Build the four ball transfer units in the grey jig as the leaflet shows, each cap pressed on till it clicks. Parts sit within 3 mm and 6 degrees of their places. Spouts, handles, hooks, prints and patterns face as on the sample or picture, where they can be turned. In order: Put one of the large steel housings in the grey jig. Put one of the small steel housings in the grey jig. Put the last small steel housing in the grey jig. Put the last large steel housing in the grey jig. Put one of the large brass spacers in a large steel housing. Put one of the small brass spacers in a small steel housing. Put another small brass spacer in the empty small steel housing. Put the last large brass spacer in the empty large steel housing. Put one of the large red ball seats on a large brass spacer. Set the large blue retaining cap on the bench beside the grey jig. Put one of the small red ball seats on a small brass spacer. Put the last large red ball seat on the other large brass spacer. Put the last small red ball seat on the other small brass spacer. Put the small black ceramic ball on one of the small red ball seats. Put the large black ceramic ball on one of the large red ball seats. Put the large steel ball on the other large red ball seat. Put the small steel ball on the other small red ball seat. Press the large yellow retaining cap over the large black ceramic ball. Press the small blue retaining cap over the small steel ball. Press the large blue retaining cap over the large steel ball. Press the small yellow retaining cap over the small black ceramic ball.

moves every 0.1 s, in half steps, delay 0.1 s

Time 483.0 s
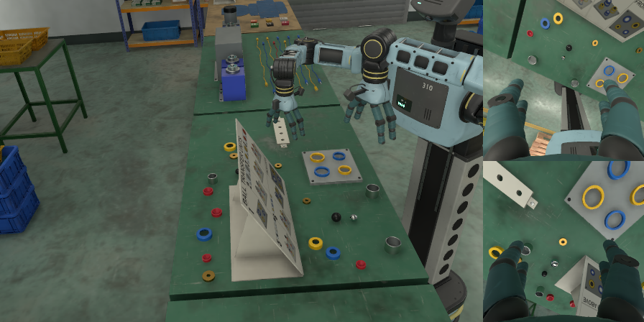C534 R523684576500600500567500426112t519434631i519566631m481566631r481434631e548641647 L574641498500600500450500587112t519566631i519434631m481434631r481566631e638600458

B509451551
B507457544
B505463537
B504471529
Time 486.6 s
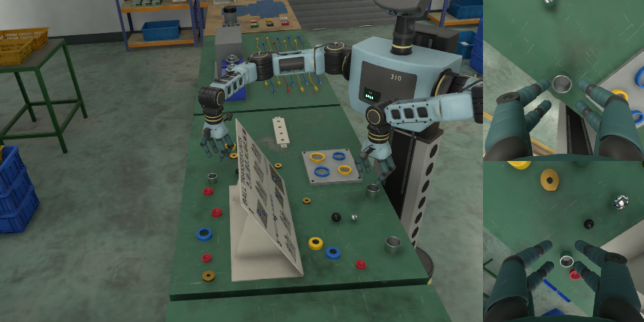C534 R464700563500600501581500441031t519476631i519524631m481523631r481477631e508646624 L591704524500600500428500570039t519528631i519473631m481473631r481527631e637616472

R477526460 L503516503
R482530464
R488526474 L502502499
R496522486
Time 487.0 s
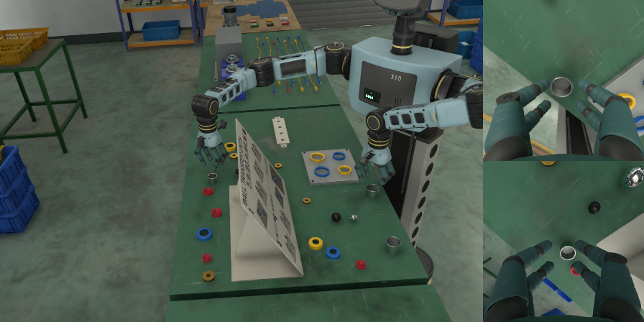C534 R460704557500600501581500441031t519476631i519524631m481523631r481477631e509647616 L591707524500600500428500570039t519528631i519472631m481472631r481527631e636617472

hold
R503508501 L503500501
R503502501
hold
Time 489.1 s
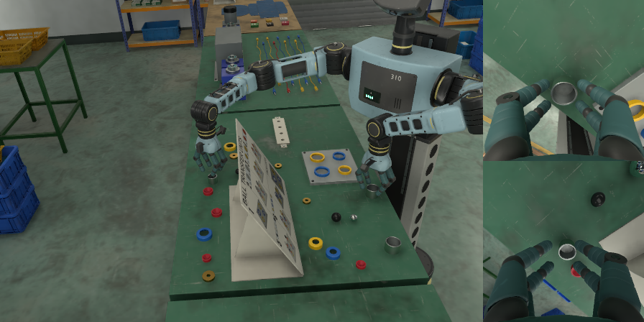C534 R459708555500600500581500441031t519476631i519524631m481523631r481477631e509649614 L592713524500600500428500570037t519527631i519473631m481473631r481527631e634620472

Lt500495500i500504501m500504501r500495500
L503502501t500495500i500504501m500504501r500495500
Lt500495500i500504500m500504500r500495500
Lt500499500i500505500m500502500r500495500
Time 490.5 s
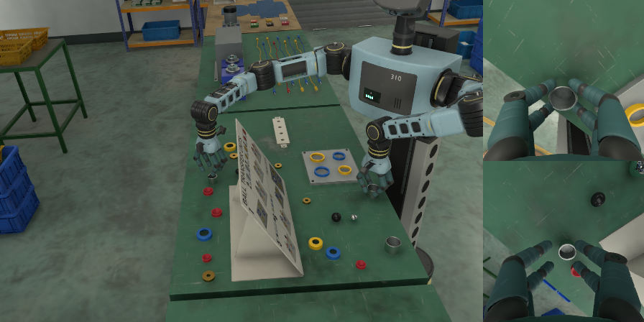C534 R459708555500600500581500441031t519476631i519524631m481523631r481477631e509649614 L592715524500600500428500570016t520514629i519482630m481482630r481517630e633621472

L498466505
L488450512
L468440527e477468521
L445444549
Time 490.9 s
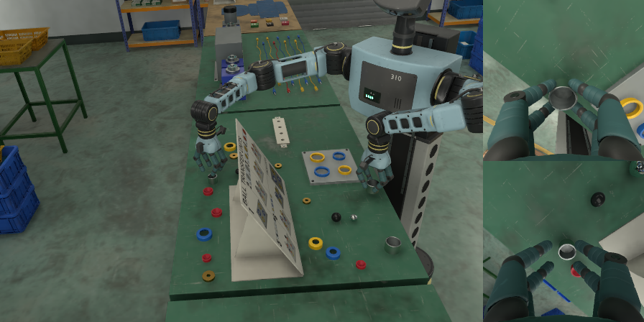C534 R459708555500600500581501441031t519476631i519524631m481523631r481477631e509649614 L591709525500600500428500570016t520514629i519482630m481482630r481517630e634619472

L424454565500498500500
L412470577
L405484582
L404494585
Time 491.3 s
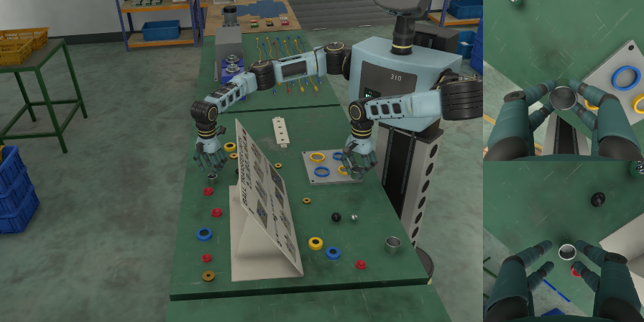C534 R459708555500600500581501441031t519476631i519524631m481523631r481477631e509649614 L579702535500600499428501569016t520514629i519482630m481482630r481517630e623616479

L408500583
L415504578e419520574
L427508566e434520567
L441512553t497482491i501533481m501534481r501466479
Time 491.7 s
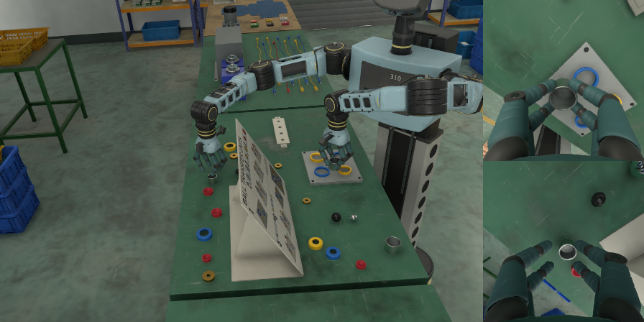C534 R459708555500600500581500441031t519476631i519524631m481523631r481477631e509649614 L563702549501600499428501569016t520514629i519482630m481482630r481517630e607618491

L461516535i501533481m501534481r501466479
L480518518501500502500i501533481m501534481r501466479
L494516505i501533481m501534481r501466479
Li502533481m502534481r501466479
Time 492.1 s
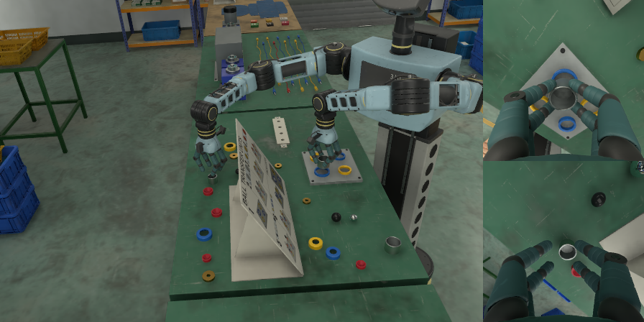C534 R459708555500600500581500441031t519476631i519524631m481523631r481477631e509649614 L557705555501600500428501569016t520514629i519482630m481481630r481517630e600621498

L502504499i502533481m502534481r502466479
Li502533481m502534481r502466479
Li502533481m502534481r502466479
Li502533481m502534481r502466479
Li502533481m502534481r502466479
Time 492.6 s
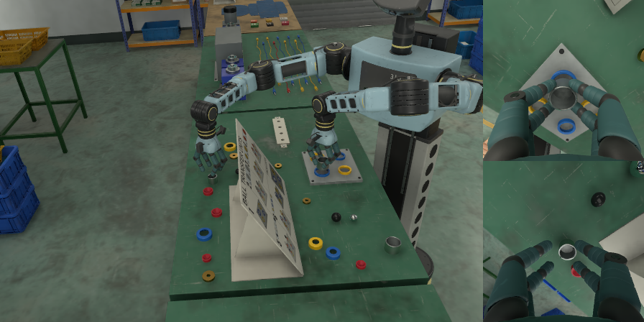C534 R459708555500600500581500441031t519476631i519524631m481523631r481477631e509649614 L556706555500600500428500569016t520515629i519482630m481481630r481517630e600622499

Lt498482492i502533481m502534481r502466479
Li502533481m502534481r502466479
Li502533481m502534481r502466479
L503500501t498483492i502532482m502533482r502467480
R505500496 L503506501t498485494i502529485m502530485r502469483
R506502489497500499500 L500514500t498486494i502527486m502528486r502471484
R507508486 L500518500t498487495i502526487m502527487r502472485
R507514486 L502520499i502525488m502526488r502473486
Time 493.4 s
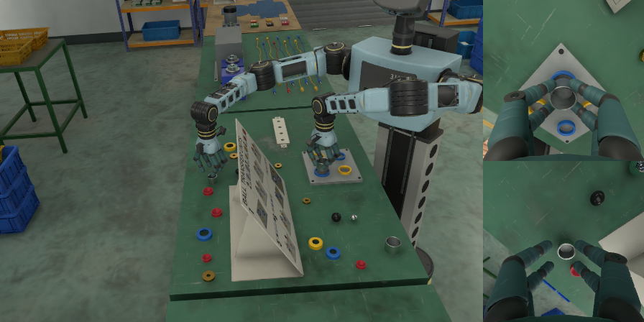C534 R459708554500600500581500441031t519476631i519524631m481523631r481477631e509649613 L556708555500600500428500569016t520515629i519482630m481481630r481517630e599623499

R505520491 L503518501t498488495i503524488m502525488r502474486
R505524496 L503518501t499491496i502519492m502519492r502480491
R504524500 L502514499t499497499i501506498m501507498r501493498
R503522501t500506500i500495500m500495500r500505500 L503512501t500501500i500499500m500499500r500501500
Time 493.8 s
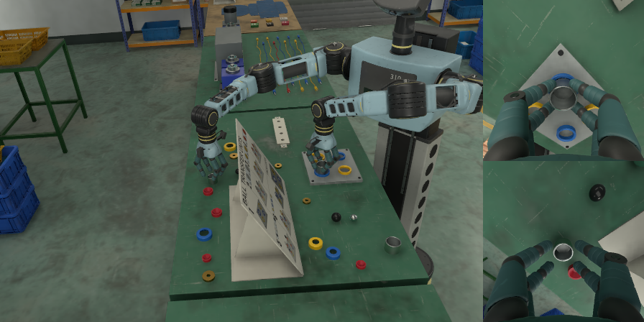C534 R460712552500600499581499441031t519476631i519524631m481523631r481477631e509650611 L556711555500600500428500569017t520516630i519482630m481481630r481518630e599624499

R503514501 Lt500503500i500497500m500497500r500503500
R503510501t500506500i500495500m500495500r500505500 Lt500504500i500496500m500495500r500504500
R504504500t500506500i500495500m500495500r500505500 Lt499509501i500493500m500493500r500507500
Rt500506500i500495500m500495500r500505500 Lt499510501i500493500m500493500
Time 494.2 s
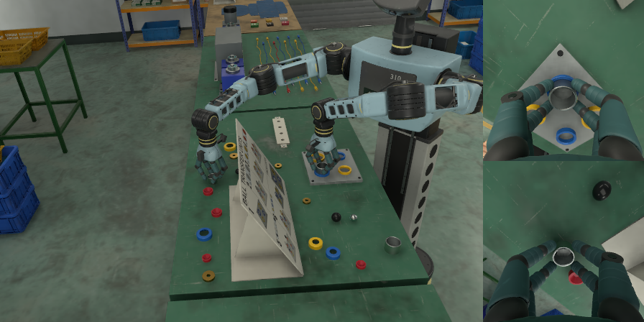C534 R460715553500600499581499441020t519483631i519519631m481518631r481482631e510652611 L556712555500600500428500569025t520520630i519478630m481477631r481522631e598625499

Rt500506500i500495500m500495500r500505500 Lt499506501i500496500m500498500r500504500
Rt500501500i500495500m500499500r500505500
Ri500499500r500505500
Rt500507497i500491496m500490496r500509496
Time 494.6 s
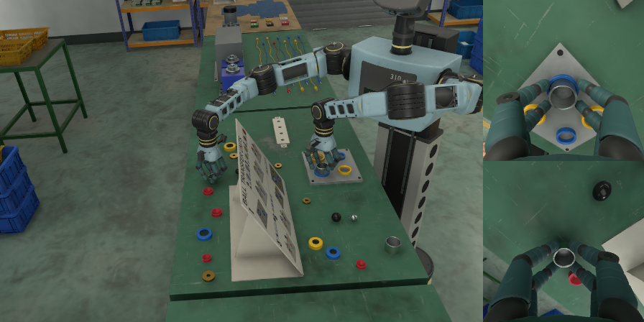C534 R460715553500600499581499441013t519486632i519515632m481516632r481486632e510652611 L556712555500600500428500569038t519527631i519473631m481473631r481527631e598625499

Rt500515494i500482492m500480491r500517492
Rt500519491i500474487m500473486r500524487
Rt500516492
Rm500476488
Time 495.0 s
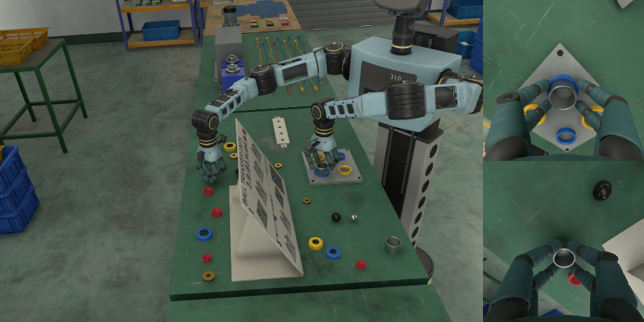C534 R460715553500600499581499441005t520491630i519513630m481512630r481489630e510652611 L556712555500600500428500569038t519527631i519473631m481473631r481527631e598625499

Ri500477488
Rt498512494
hold
hold
R504496500
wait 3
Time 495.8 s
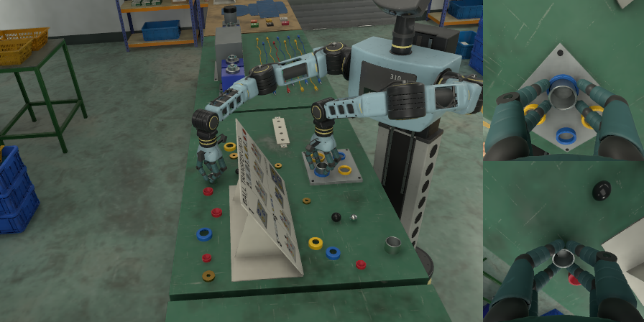C534 R460715552500600499581499441001t521494629i519511630m481511630r481488630e510652611 L556712555500600500428500569038t519527631i519473631m481473631r481527631e598625499

R503486501501502502500 L504488500
R505474502e496480500 L505476498501498502500
R509452505e493472510 L508458490501496502500
R517436512501502502500e494474525 L513444475501494502500t500501500m500499500r500501500
R535424533e491474557 L524440447500494500500
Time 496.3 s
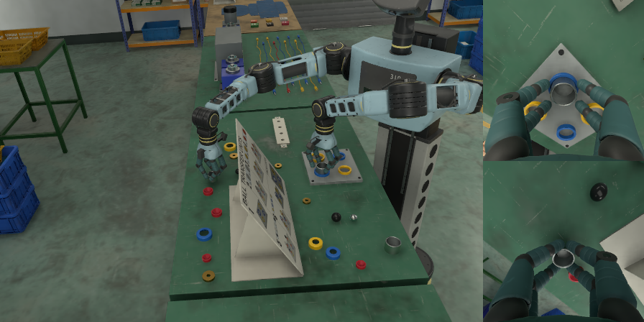C534 R460710553499600500580500440001t521494629i519511630m481511630r481488630e509648613 L556708554500600500427500568038t519527631i519473631m481473631r481527631e600622497

R553426555502504499500 L535442418500494500500
R575442578 L545456396500494500500
R589460591501504497500 L551468385500494500500
R606480593 L555482379499494498500
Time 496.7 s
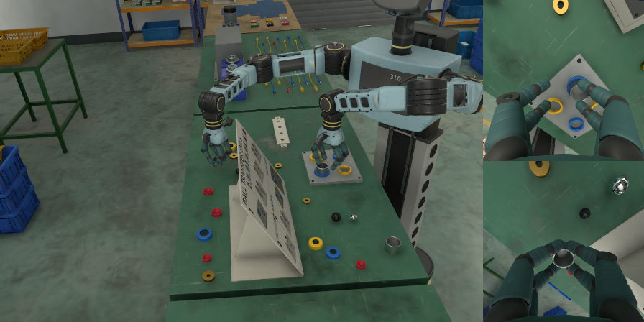C534 R467700560499600500579501439001t521494629i519511630m481511630r481488630e508645625 L561700543499600500425499566039t519528631i519473631m481473631r481527631e609618489

R617492585501504497500 L556492376499494498500e599496433
R629498567 L555498374499494498500e603500440
R637498546 L555500374499494498500e604502449
R643498521501502497500 L555500374499494498500
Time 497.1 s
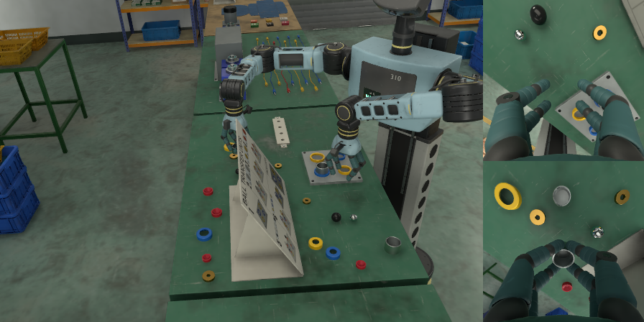C534 R484698574498600500578501437001t521494629i519511630m481511630r481488630e512644646 L569697523499600501423499563039t519528631i519473631m481473631r481528631e626617477

R646498502501502497500 L555500374499494498500
R645500485501504497500 L555502374499494498500
R644500474 L557502373499494498500
R642500464501504497500e479504454 L555502374497494499500
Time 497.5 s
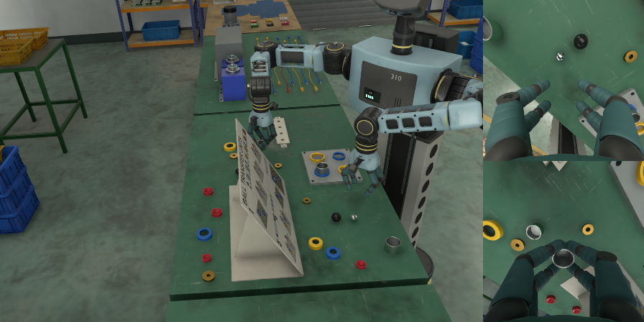C534 R508698576498600500577501436001t521494629i519511630m481511630r481488630e515644652 L577697502499600501420499560039t519528631i519473631m481473631r481528631e644619470

R642500460 L555502374497494499500
R641500458 L555502374497494499500e582520496
R640500456501502497500 L556502376499494498500e572520500
R640500456 L555502379499494498500e563518502
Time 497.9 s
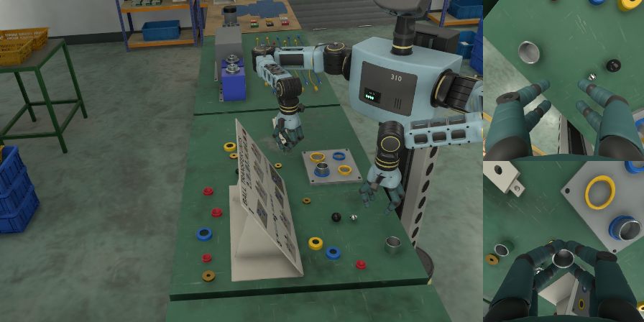C534 R530698569498600500576501435001t521494629i519511630m481511630r481488630e511645643 L586698482499600501418499558039t519528631i519473631m481473631r481528631e659623468

R640502456499504498500 L551502385500494500500e552524503
R641504458 L546504398497494499500e540528502
R639508459499504498500 L537506417497494499500e531526501
R628514462 L525510445
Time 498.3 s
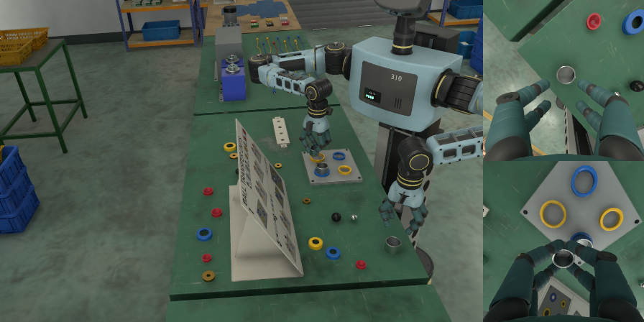C534 R553698562498600501574502433001t521494629i519511630m481511630r481488630e508647622 L594698462499600501416499555039t519528631i519473631m481473631r481528631e669627468

R612520467 L515514469497496499500
R585526475498502496500 L506512489
R561530484498504496500
R536528492
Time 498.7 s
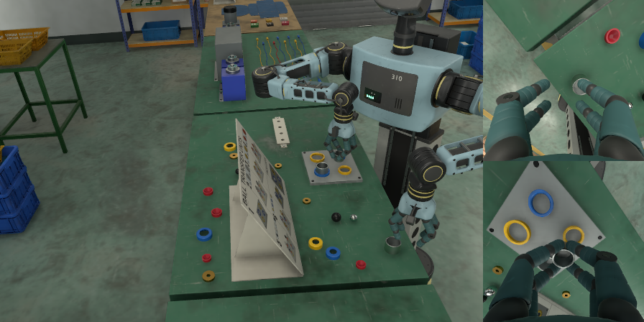C534 R572701555499600501574502432001t521494629i519511630m481511630r481488630e512651601 L598700455500600501415500553039t519528631i519473631m481473631r481528631e672630468

R517524499
R507516501
hold
hold
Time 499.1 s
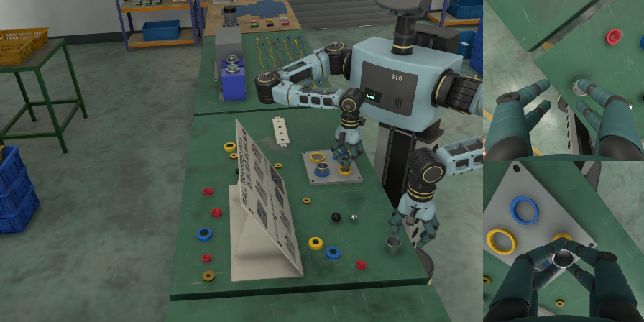C534 R576705554500600501572501431001t521494629i519511630m481511630r481488630e514654597 L597700455500600500415500553039t519528631i519473631m481473631r481528631e671630468

hold
hold
R499500503
hold
L498498505
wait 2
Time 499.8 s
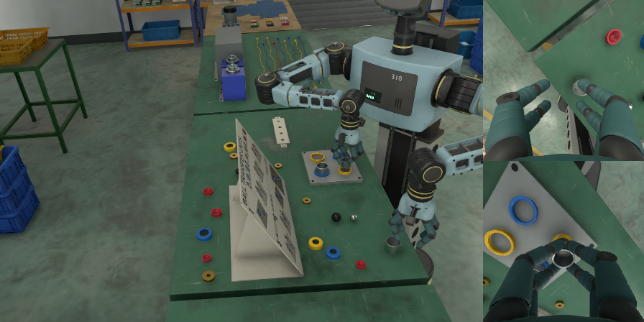C534 R576706554500600500573500431001t521494629i519511630m481511630r481488630e514654597 L597700455500600500415500553039t519528631i519473631m481473631r481528631e671630468

hold
hold
R499506503
R497514503
R497522503
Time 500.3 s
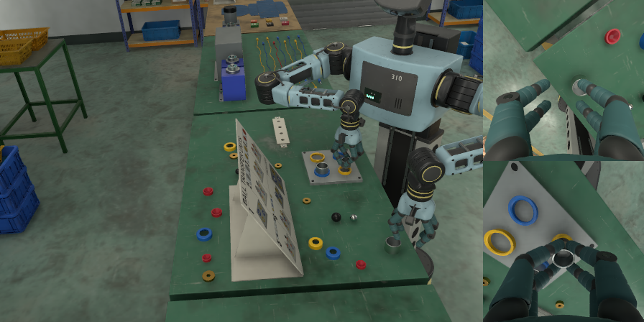C534 R576707554500600500573500431001t521494629i519511630m481511630r481488630e514654598 L597700455500600500415500553039t519528631i519473631m481473631r481528631e671630468

R497522503
R499520503498500501500
R502518504i500479489
R502514504t498505497i500486493m500485493r500516492
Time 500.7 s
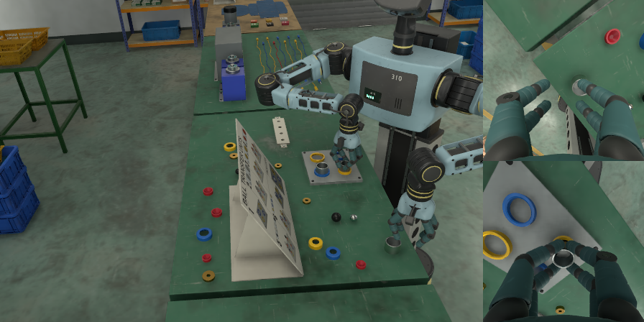C534 R576710554500600500573500431001t521494629i519511630m481511630r481489630e514656598 L597700455500600500415500553039t519528631i519473631m481473631r481528631e671630468

R501514502t498494501i500499499m500499499r500502498
Rt498486502i500509501m500508501r500492500
Rt498486502i500511501m500510501r500491500
Rt499487502i500511501m500510501r500491501
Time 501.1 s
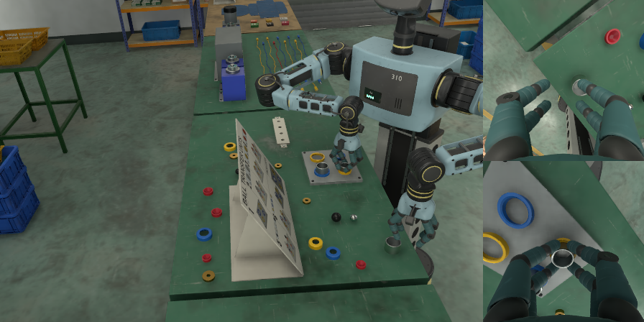C534 R576712554500600500573500431014t520485630i519515630m481515630r481484630e514657599 L597700455500600500415500553039t519528631i519473631m481473631r481528631e671630468

Rt499494501i500506501r500495501
Rt500499500i500501500m500502500r500499500
Rt500502500
Rm500499500r500501500
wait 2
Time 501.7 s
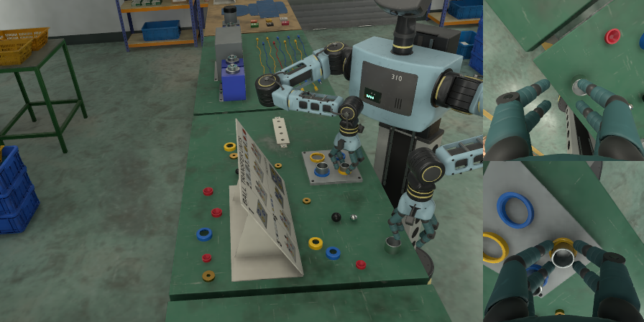C534 R576712554500600500573500431027t519479631i519522631m481521631r481479631e514657599 L597700455500600500415500553039t519528631i519473631m481473631r481528631e671630468

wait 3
R497500503
hold
hold
R500500504
hold
hold
R499490503
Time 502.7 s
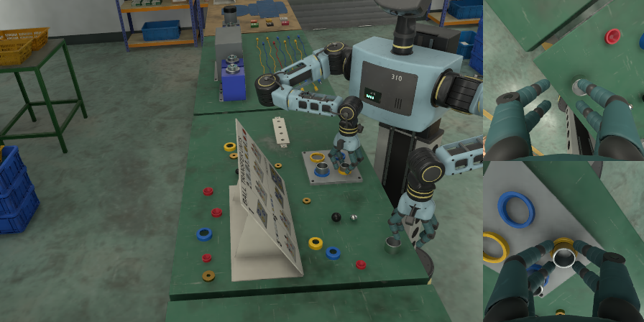C534 R576712555500600500573500431027t519479631i519522631m481521631r481479631e514657599 L597700455500600500415500553039t519528631i519473631m481473631r481528631e671630468

R499478503500498500500
R497462503500496500500
R495452502500494500500t500498500i500502500m500502500r500498500
R484448503500494500500
